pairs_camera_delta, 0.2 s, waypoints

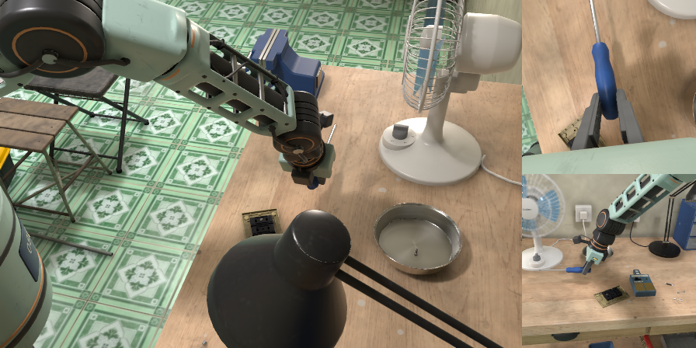R 103 13 1014, 22 39 89, 94 16 -30, 19. Camera 775, -5 -72 -69

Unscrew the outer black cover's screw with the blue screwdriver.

position x=-37 y=-15 z=+0 rotation rx=-6.8 ry=-9.9 rz=-19.5 grip=-19
